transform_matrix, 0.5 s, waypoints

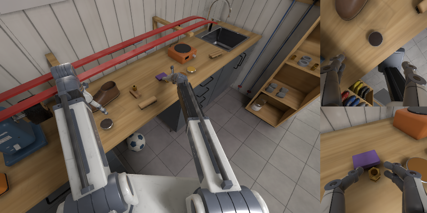R 897 -12 58, 75 31 -58, 38 -93 -1, 46, tips 0 -32 145, 12 31 147, -12 32 147. L 424 376 215, 0 0 -100, 0 -100 0, 126, tips 0 75 145, 12 -74 147, -12 -74 147. Camera 36 5 791, 61 3 -79, 5 -100 0
right matrix: 0.542 0.379 0.750 0.897 0.213 -0.925 0.314 -0.012 0.813 -0.011 -0.582 0.058; gripper: 0.046; thumb: 0.000 -0.032 0.145; index: 0.012 0.031 0.147; middle: -0.012 0.032 0.147
left matrix: 1.000 0.000 -0.002 0.424 0.000 -1.000 -0.001 0.376 -0.002 0.001 -1.000 0.215; gripper: 0.126; thumb: 0.000 0.075 0.145; index: 0.012 -0.074 0.147; middle: -0.012 -0.074 0.147

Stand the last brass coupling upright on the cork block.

right matrix: 0.545 0.369 0.753 0.897 0.210 -0.929 0.303 -0.011 0.812 -0.007 -0.584 0.031; gripper: 0.028; thumb: 0.000 -0.023 0.145; index: 0.012 0.020 0.147; middle: -0.012 0.023 0.147
left matrix: 1.000 0.000 -0.001 0.424 0.000 -1.000 0.000 0.376 -0.001 0.000 -1.000 0.215
